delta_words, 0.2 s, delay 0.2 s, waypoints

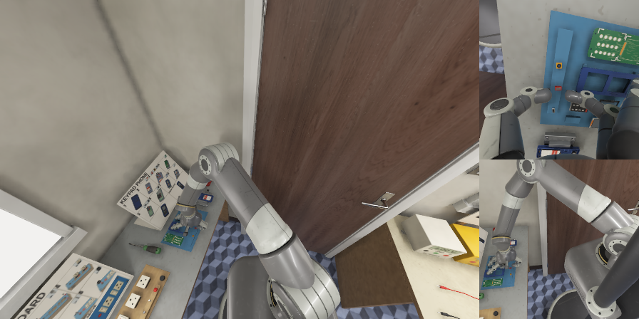R -269 970 387, -5 100 0, -99 -5 15, 22, tips 0 -25 158, 30 125 157, 0 20 160, -30 125 156. Base. Camera 1000, 0 71 70, 100 0 0

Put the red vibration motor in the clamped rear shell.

R right 0 tipaway 0 close 4t500502500i500500500m500497499r500499501 B500500500
